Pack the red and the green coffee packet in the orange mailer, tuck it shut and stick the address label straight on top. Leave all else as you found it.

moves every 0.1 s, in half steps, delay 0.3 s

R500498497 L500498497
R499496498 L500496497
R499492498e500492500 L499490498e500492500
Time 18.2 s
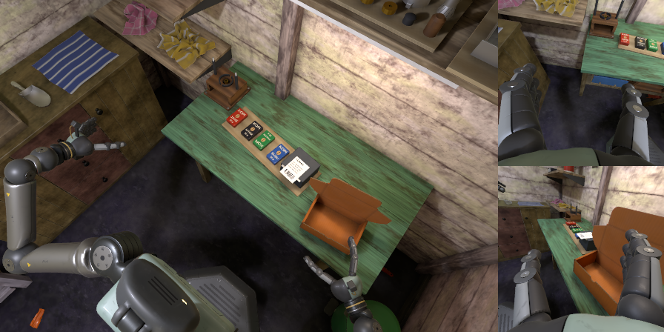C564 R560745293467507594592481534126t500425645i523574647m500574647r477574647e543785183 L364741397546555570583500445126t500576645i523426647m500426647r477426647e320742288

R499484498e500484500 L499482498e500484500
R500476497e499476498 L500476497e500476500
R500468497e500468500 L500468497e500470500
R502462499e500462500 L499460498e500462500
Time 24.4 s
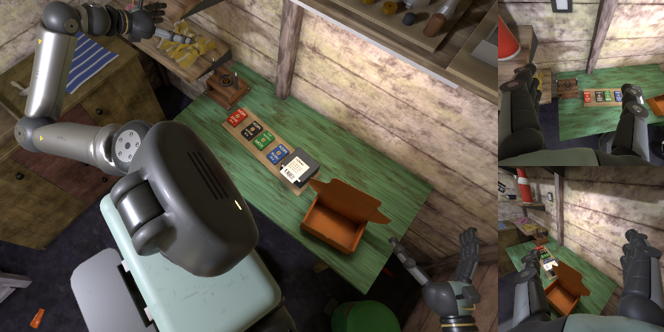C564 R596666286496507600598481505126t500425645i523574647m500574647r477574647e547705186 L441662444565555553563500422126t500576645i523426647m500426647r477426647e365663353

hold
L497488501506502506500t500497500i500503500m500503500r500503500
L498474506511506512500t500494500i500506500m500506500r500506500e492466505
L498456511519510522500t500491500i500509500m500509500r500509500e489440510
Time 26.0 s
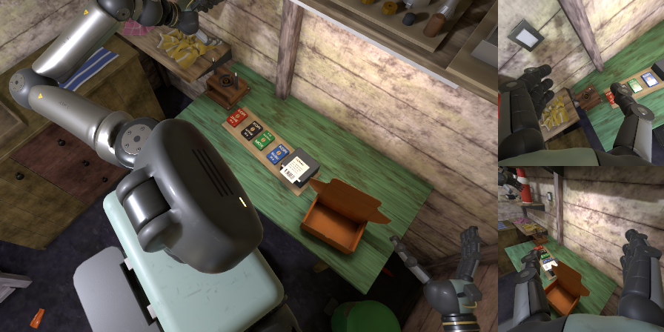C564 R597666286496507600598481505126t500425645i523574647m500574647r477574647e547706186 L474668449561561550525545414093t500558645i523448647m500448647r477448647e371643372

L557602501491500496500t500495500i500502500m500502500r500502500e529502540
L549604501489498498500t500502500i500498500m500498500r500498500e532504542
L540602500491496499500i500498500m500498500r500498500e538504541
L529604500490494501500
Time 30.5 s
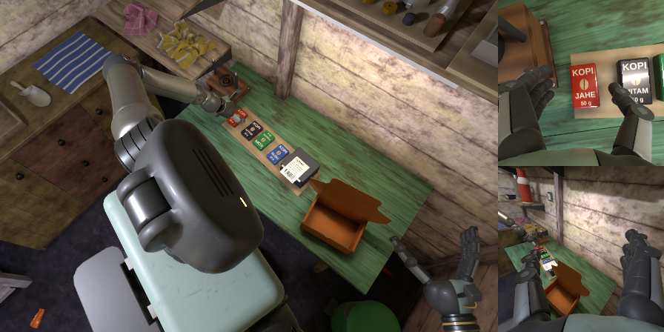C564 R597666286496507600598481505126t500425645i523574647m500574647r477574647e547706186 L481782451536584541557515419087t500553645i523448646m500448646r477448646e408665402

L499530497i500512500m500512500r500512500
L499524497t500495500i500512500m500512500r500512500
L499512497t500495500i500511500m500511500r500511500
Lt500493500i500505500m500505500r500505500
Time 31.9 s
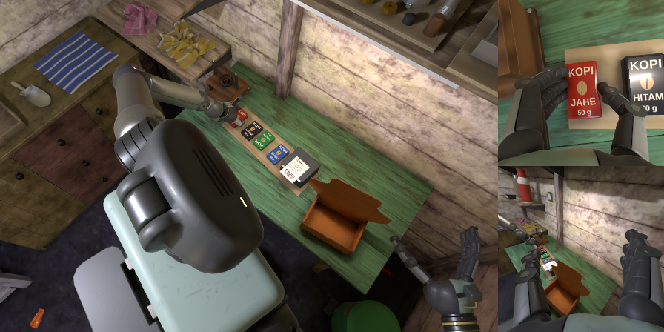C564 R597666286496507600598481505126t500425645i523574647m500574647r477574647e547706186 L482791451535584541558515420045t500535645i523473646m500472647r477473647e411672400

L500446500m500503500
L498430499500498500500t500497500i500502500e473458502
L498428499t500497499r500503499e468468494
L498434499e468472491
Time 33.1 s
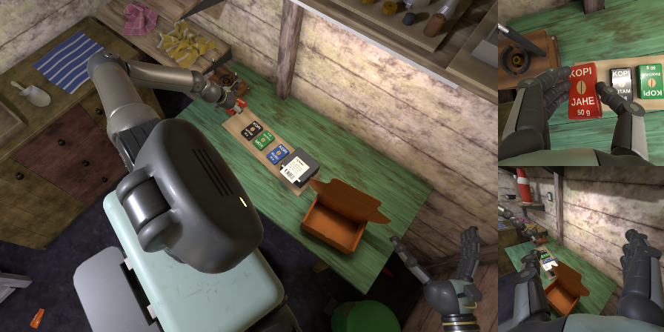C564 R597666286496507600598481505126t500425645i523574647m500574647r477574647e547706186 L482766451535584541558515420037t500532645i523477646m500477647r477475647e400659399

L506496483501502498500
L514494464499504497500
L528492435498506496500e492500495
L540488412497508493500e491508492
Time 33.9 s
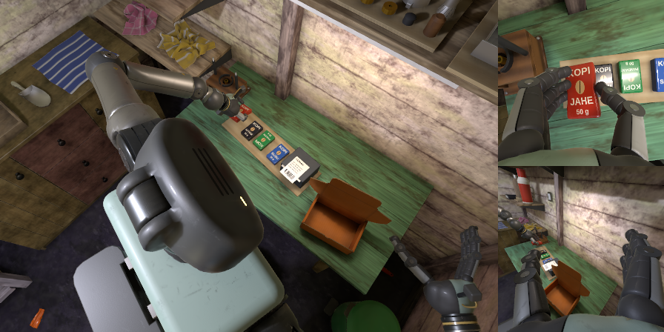C564 R597666286496507600598481505126t500425645i523574647m500574647r477574647e547705186 L490764436540583538554512417037t500532645i523477646m500477647r477476647e399659398

L551488392497510491500
L551488392498510492500
L550486394498510492500
L551486392497510491500
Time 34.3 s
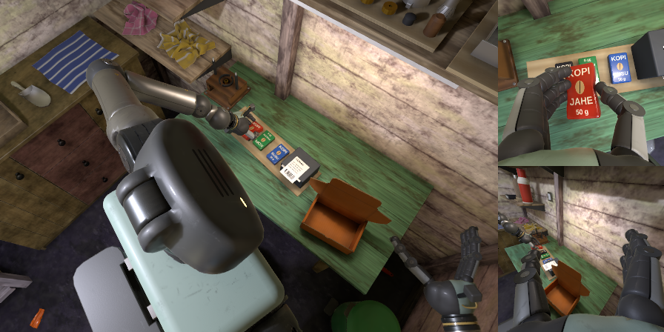C564 R597666286496507600598481505126t500425645i523574647m500574647r477574647e547705186 L501762413549581533549507413037t500532645i523477646m500477647r477476647e398667395

L551488392497510491500
L550488394497510491500e514572459
L551488392497510491500e519574455
L551488392498510489500e523576446
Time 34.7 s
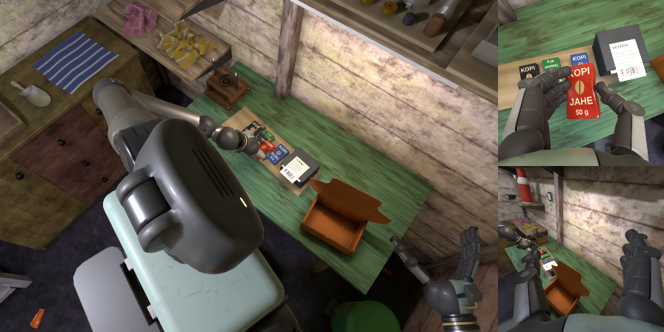C564 R597666286496507600598481505126t500425645i523574647m500574647r477574647e547705186 L513759389556578528543502410037t500532645i523477646m500477647r477476647e399682387

L551488392498510489500e527576439
L550488394498510492500e533576434
L550488394498510492500e538572430
L550488394499510490500e544566428
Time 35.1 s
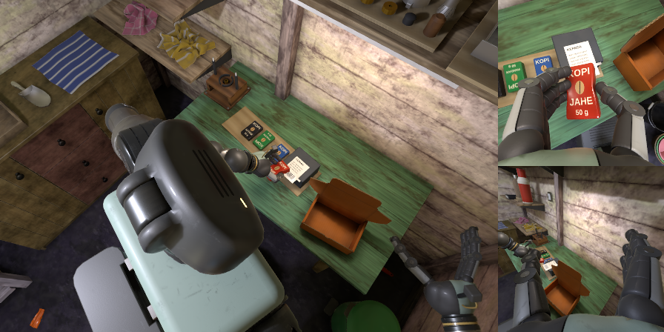C564 R597666286496507600598481505126t500425645i523574647m500574647r477574647e547705186 L524757365563574522536497407037t500532645i523477646m500477647r477476647e404698376

L550488394499510490500
L547488397498510492500
L552494408499508497500
L563502421500506504500e587548432
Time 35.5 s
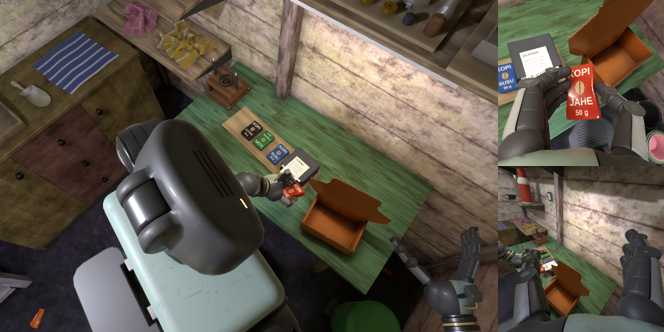C564 R597666286496507600598481505126t500425645i523574647m500574647r477574647e547705186 L536755342569570516528494404037t500532645i523477646m500477647r477476647e413713359

L574514445502502516500e615540441
L583526471504496527500e642528449
L595538490507492538500e676510464
L596548507510490544500
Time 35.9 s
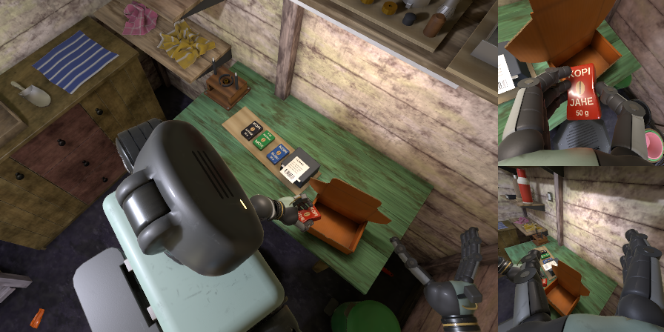C564 R597666285496507600598481505126t500425645i523574647m500574647r477574647e547706186 L549755323570571512523493403037t500532645i523477646m500477647r477476647e432723344

L585554517510492540500
L564558520507494530500
L536564518502496518500
L515570517
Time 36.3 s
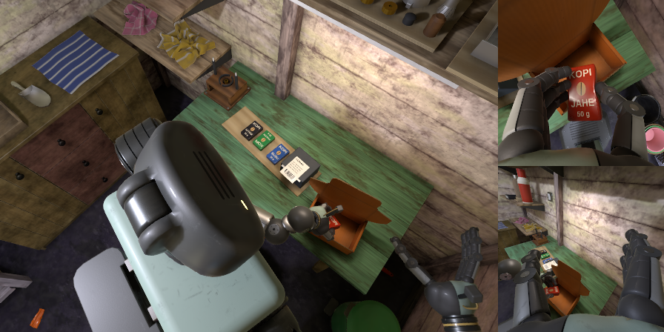C564 R597666286496507600598481505126t500425645i523574647m500574647r477574647e547705186 L570765322546586520529506405037t500532645i523477646m500477647r477476647e467723336

L504574517e494502472
L503568514e495502497
L501550513e500500507
L499534509e501500503
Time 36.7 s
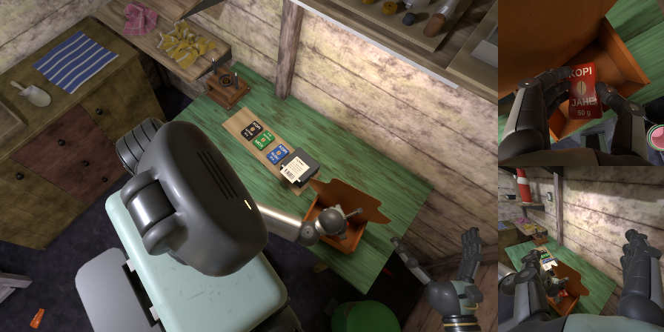C564 R597666285496507600598481505126t500425645i523574647m500574647r477574647e547705186 L578780325535591523531512406037t500532645i523477646m500477647r477476647e473722327

L498520503
L497512501
hold
hold
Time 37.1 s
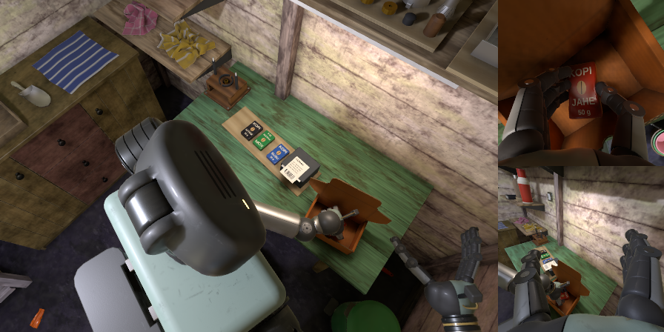C564 R597666286496507600598481505126t500425645i523574647m500574647r477574647e547705186 L579790328535591523531512406037t500532645i523477646m500477647r477476647e472722327

hold
hold
hold
hold
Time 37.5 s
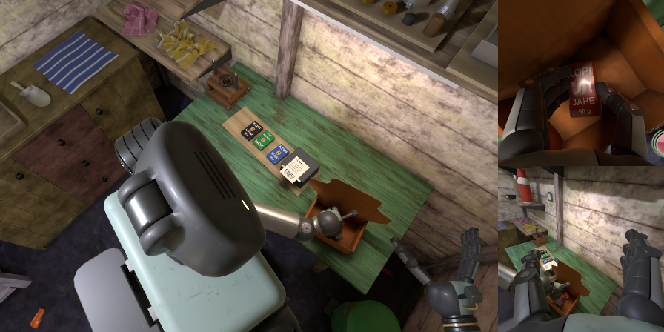C564 R597666285496507600598481505126t500425645i523574647m500574647r477574647e547705186 L579791327535591523531512405037t500532645i523477646m500477647r477476647e472722327

L496498502
hold
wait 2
Lt500503501i500496501m500496501r500498501
L496496500t500517503i500480503m500479503r500481503
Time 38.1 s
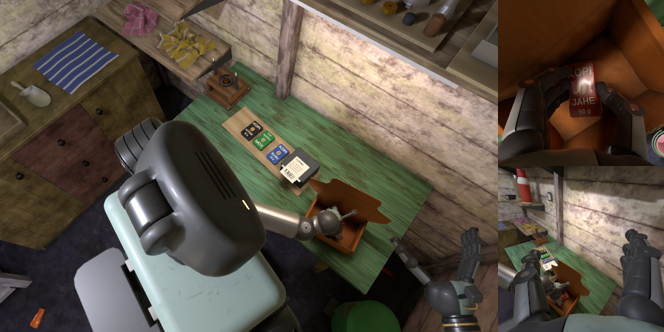C564 R597666286496507600598481505126t500425645i523574647m500574647r477574647e547705186 L579791328535591523531512405037t500532645i523477646m500477647r477476647e472722327

Lt500531502i500467503m500460502r500468502
Lt500533499i500464500m500465500r500465499
Lt500525498i500473498m500473497r500472497
Lt500516498i500479496m500485497r500481497
L498494499t500507498i500480495r500490498
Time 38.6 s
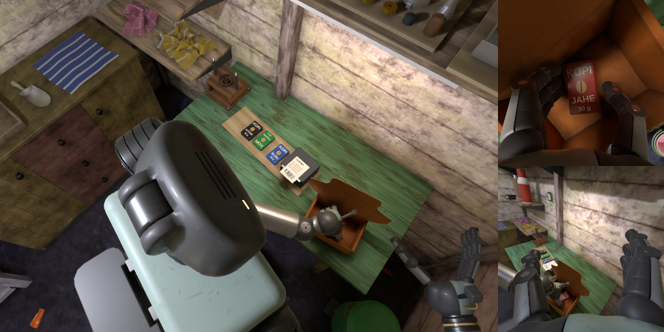C564 R597666286496507600598481505126t500425645i523574647m500574647r477574647e547705186 L578791328535591523530512405091t500555648i523450650m500446650r477449650e472722327

L497486498t500508498i500480495m500495499
L493472493t500507496i500483494
L491456492t500508497i500489496
L490436489t500504499i500499500
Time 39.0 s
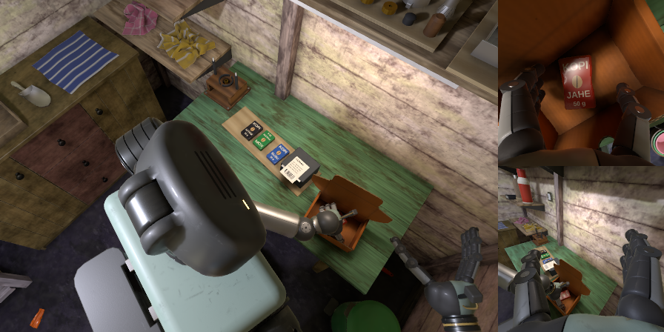C564 R597666286496507600598481505126t500425645i523574647m500574647r477574647e547705186 L578790327535591522531511405119t500568646i523431647m500431647r477431647e472722327

L489420488t500502500i500507503
L482414488501502498500t500498501i500509503
L466422490500506496500t500497501
L437442495499516487500t500497501e440508566
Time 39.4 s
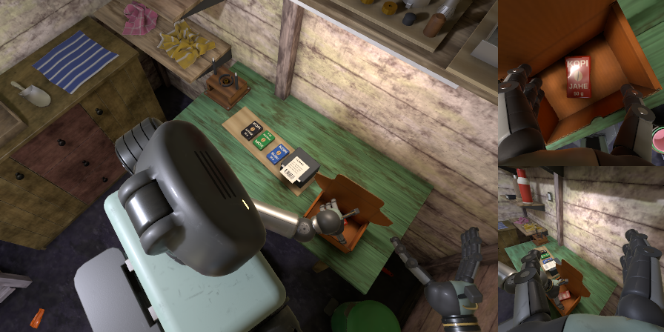C564 R597666285496507600598481505126t500425645i523574647m500574647r477574647e547705186 L577777325536591523530512405126t500575644i523423644m500431647r477431647e471722332

L408460502500524478500
L389476509499530476500
L389484517499532476500
L396490535502532478500e305484481
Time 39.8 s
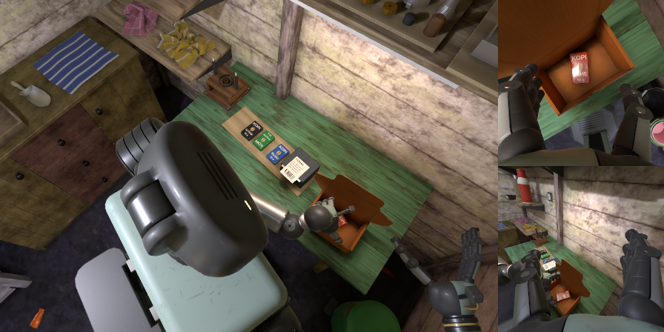C564 R597666286496507600598481505126t500425645i523574647m500574647r477574647e547706186 L564763324547587518521509403123t500572645i523430646m500431647r477431647e459723347

L409496553505530484500e335464501
L418506571507526493500e376454522
L425514587508524498500e411448550
L430516593509524501500e436444573
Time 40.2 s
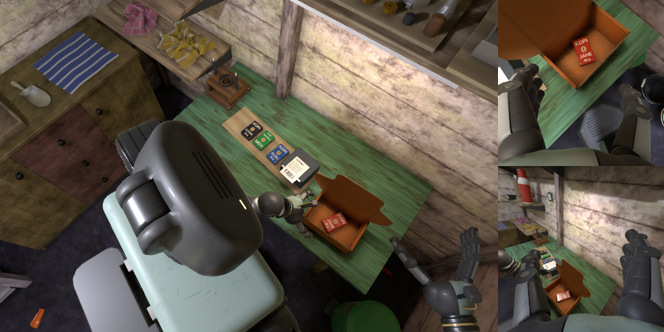C564 R596665285496507600598481505126t500425645i523574647m500574647r477574647e547706186 L543761330562578507499510400123t500572645i523430646m500431647r477431647e419720346

L430516598511524502500e447436585
L431516596511524502500
L432516599511524505500
L433514597511522505500
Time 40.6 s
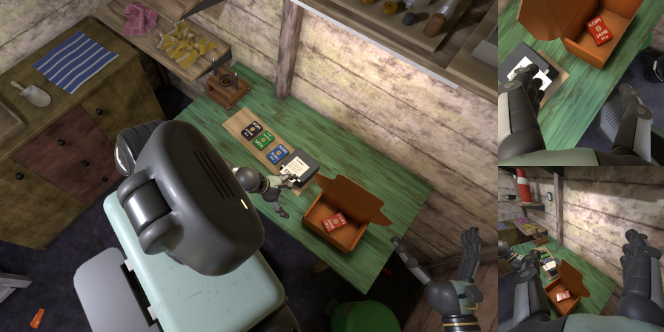C564 R597666286496507600598481505126t500425645i523574647m500574647r477574647e547705186 L528764350562578502481517403123t500572645i523430646m500431647r477431647e403708360

L434514598511522502500
L436516599511524502500
L443516596509524504500
L455520599507528504500
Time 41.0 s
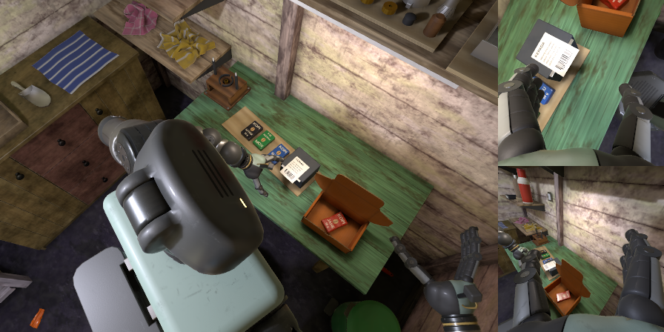C564 R597666286496507600598481505126t500425645i523574647m500574647r477574647e547705186 L513767372560580497464524410123t500572645i523430646m500431647r477431647e395690376

L474522600503530507500
L494522594497530508500
L510522585495530508500
L516522575492528509500
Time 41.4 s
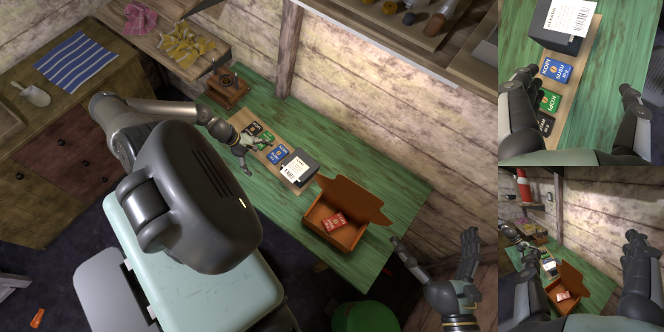C564 R596666286496507600598481505126t500425645i523574647m500574647r477574647e547705186 L503772393556582489445526421123t500572645i523430646m500431647r477431647e396680386

L519520567492526509500
L522518562492526509500
L524516556492524509500
L520512546495520508500
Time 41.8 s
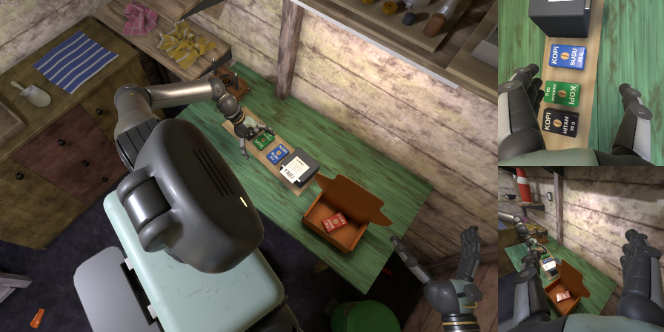C564 R597666286496507600598481505126t500425645i523574647m500574647r477574647e547705186 L506777410547584473428518433123t500572645i523430646m500431647r477431647e415686394

L514508533497514505500
L507502519
L500500507502502501500
hold
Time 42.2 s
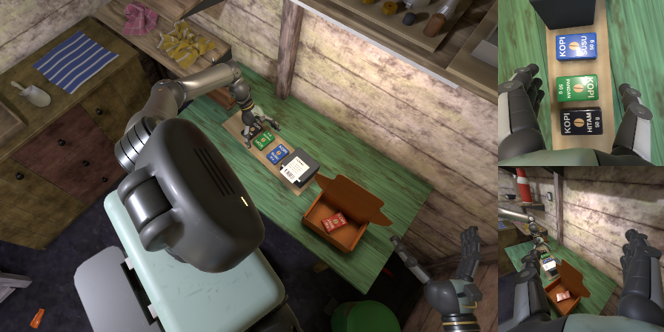C564 R597666286496507600598481505126t500425645i523574647m500574647r477574647e547706186 L510780420538584461418511444123t500572645i523430646m500431647r477431647e439687400

hold
hold
hold
hold
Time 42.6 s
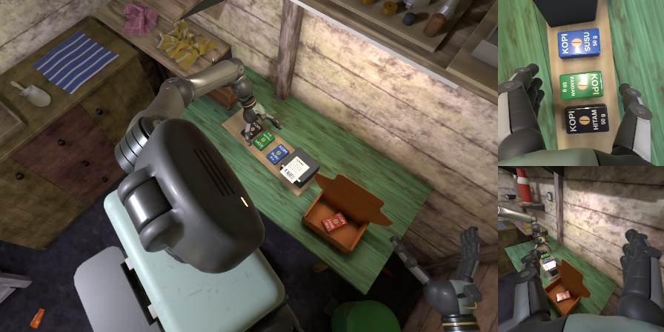C564 R596665286496507600598481505126t500425645i523574647m500574647r477574647e547706186 L510780421537584461417511445123t500572645i523430646m500431647r477431647e441686400

hold
L499498497
hold
L499498497
hold
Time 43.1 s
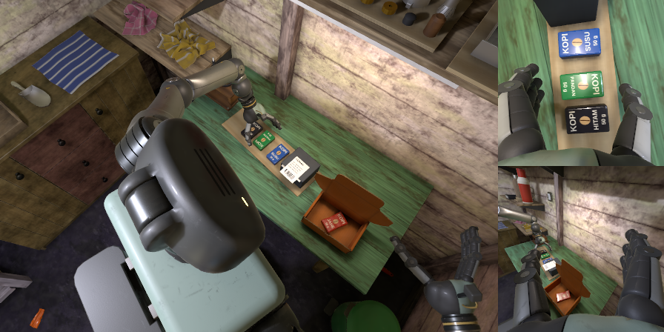C564 R597666286496507600598481505126t500425645i523574647m500574647r477574647e547706186 L510780421537584461417511445123t500572645i523430646m500431647r477431647e441686400

hold
L504510493t500498500i500503500m500501500r500502500
L511524490500498500500t500495500i500507500m500505500r500505500
L510534492t500491500i500509500m500508500r500509500
L504536498t500489500i500511500m500510500r500510500
L501532498t500491500i500511500m500511500r500511500
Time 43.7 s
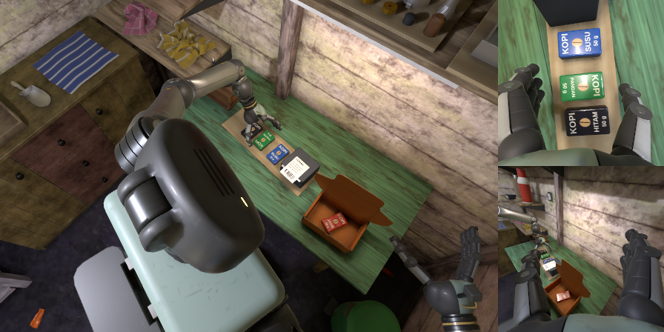C564 R597666286496507600598481505126t500425645i523574647m500574647r477574647e547706186 L512783420537584461418511444120t500570645i523433646m500432647r477433647e443688399

L498524499t500493500i500511501m500511500r500511500
L497512498t500494500i500511501m500511500r500511500
Lt500494500i500512500m500511500r500511500
Lt500493500i500510500m500511500r500510500
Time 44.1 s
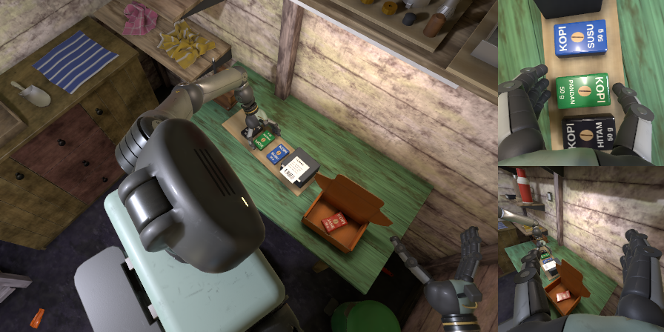C564 R597666286496507600598481505126t500425645i523574647m500574647r477574647e547706186 L512790420537584461418511444096t500559645i523446646m500445647r477445647e450690398

Lt500492500i500504500m500504500r500505500
Lt500491500i500503500m500504500r500504500
Lt500490500m500504500
Lt500499500i500503500m500502500
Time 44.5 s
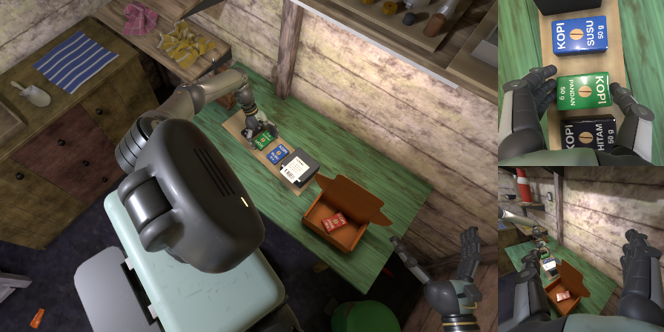C564 R597666286496507600598481505126t500425645i523574647m500574647r477574647e547706186 L512791420537584461418511444081t500554645i523457647m500455647r477456647e450690398

Lt500499500i500503500m500504500r500504500
Lt500499500i500504500
Lm500505500r500504500
Lt500497500
Lt500496500i500502500r500503500
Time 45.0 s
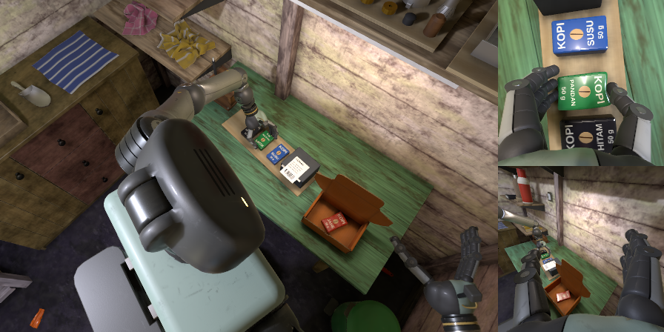C564 R597666286496507600598481505126t500425645i523574647m500574647r477574647e547706186 L512791420537584461418511444076t500550645i523461647m500456647r477459647e450690398

L499496497r500503500
L499492497m500504500
L498486499i500502500r500503500
L497482498m500504500
L498480496t500497500
L498474496m500503499r500503499
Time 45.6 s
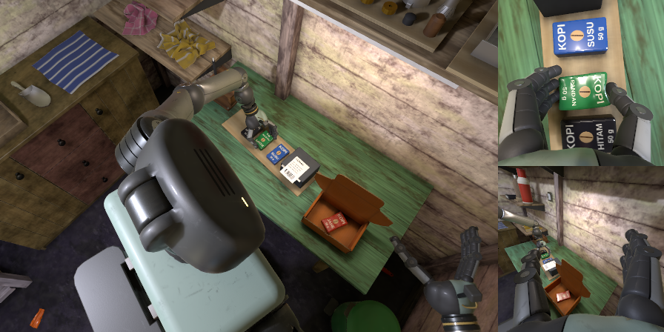C564 R597666286496507600598481505126t500425645i523574647m500574647r477574647e547706186 L513790420537584462418511444073t500549645i523463647m500458647r477461647e449690398

L499454497t500496499i500501499m500503499
L498434499t500496500
L498422499i500502500r500503500e458462521
L498420499e462452526
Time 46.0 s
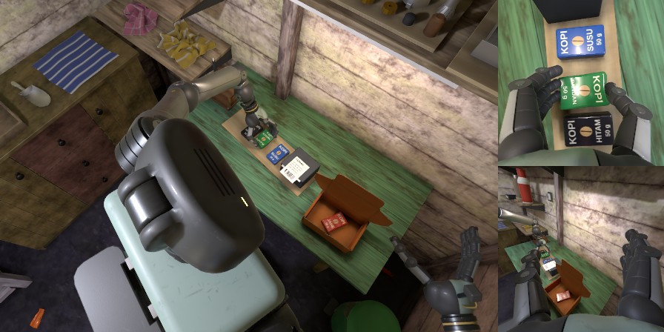C564 R597666286496507600598481505126t500425645i523574647m500574647r477574647e547706186 L513783420537585462418511444068t500547645i523464647m500462647r477462647e443688399

L498442496t500498500m500501500e475462520
L499464497t500499500e491478511
L501480498e500490504
hold
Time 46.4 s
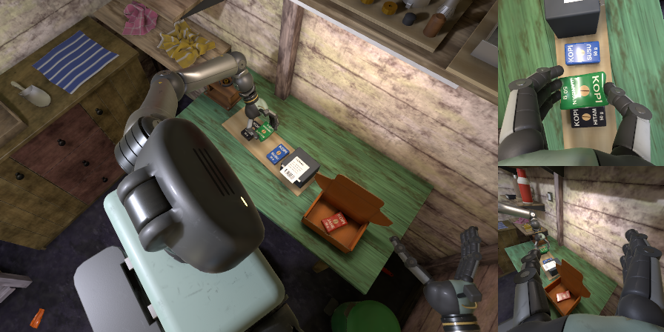C564 R596666286496507600598481505126t500425645i523574647m500574647r477574647e547706186 L512768420537585462418511444065t500546645i523466647m500462646r477462647e434680403

hold
hold
Rt500501500i500499500m500499500r500499500 L502494482498494499500
Rt500505500i500495500m500495500r500495500 L509488463498486499500
Rt500508500i500492500m500492500r500492500 L517482433500476500500
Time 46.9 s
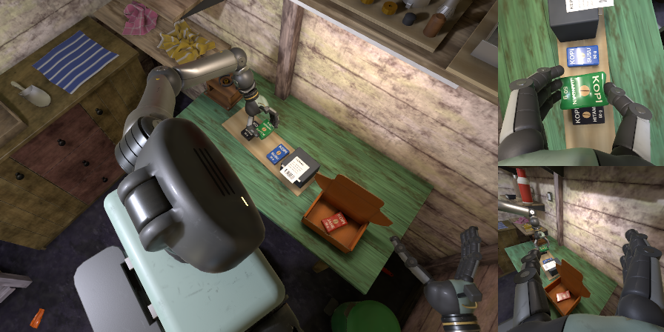C564 R597666286496507600598481505126t500425645i523574647m500574647r477574647e547705186 L513766420537585462418511444065t500546645i523466647m500463646r477463647e433678404

Rt500510500i500490500m500490500r500490500 L526474408500466500500
Rt500510500i500489500m500489500r500489500 L532470392500460500500
Rt500508500i500489500m500489500r500489500 L535468387498458499500
Rt500507499i500489499m500489499r500489499 L537468384498458499500e471512482
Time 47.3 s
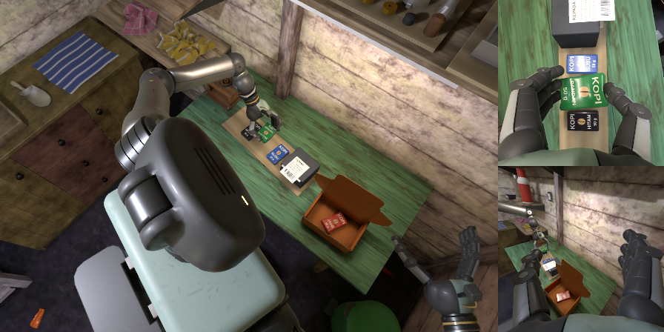C564 R597666286496507600598481505119t500431645i523567647m500567647r477567647e547705186 L516764410542585467426510433065t500546645i523466647m500463646r477463647e422679401

Rt500506499i500489499m500489499r500489499 L538470386499458497500
Rt500506500i500489500m500489500r500489500 L541476388498458499500
Rt500507499i500489500m500489500r500489500 L546482392498458499500
Rt500508499i500489500m500489500r500489500 L555490397500458500500
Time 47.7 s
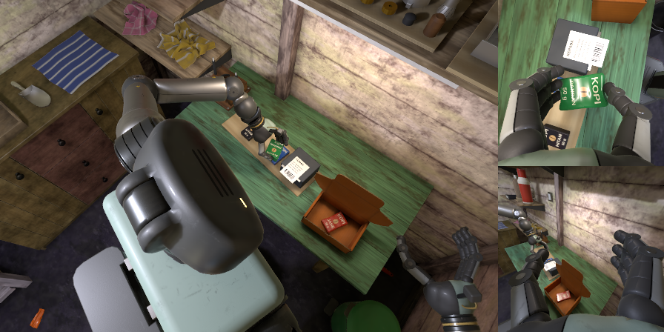C564 R597666286496507600598481505096t500440645i523554647m500554647r477554647e547705186 L524757386550585482450511414065t500546645i523466647m500463646r477463647e415682396

Rt500510500i500488500m500488500r500488500 L558500402500460500500
Rt500510500i500488500m500488500r500488500 L566508409501460498500
Rt500510500i500488500m500488500r500488500 L574514412501458498500
Rt500510500i500488500m500488500r500488500 L580520416500458500500
